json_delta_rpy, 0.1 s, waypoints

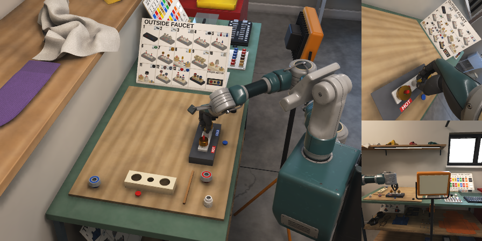R 511 -244 98, -1 -2 -100, 76 -65 1, 2, tips 15 37 124, 24 55 126, 6 53 125, -11 43 56, -22 42 51. Base. Camera -121 940 1152, 42 -67 -60, -85 -53 0

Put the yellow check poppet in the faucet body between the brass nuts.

{"arm": {"position": {"x": -0.1, "y": 0.6, "z": -0.7}, "rotation": {"roll": 0.1, "pitch": 0.0, "yaw": 0.0}, "grip": 0.00, "thumb": {"thumb_x": 2.0, "thumb_y": 4.0, "thumb_z": -1.0}, "index": {"index_x": -1.0, "index_y": -4.0, "index_z": -1.0}, "middle": {"middle_x": 0.0, "middle_y": -1.6, "middle_z": -0.8}, "ring": {"ring_x": -0.2, "ring_y": 0.2, "ring_z": -0.3}, "little": {"little_x": 0.5, "little_y": -0.3, "little_z": 0.2}}, "base": {"forward": 0.0, "left": 0.1, "turn_left": 0.0}}
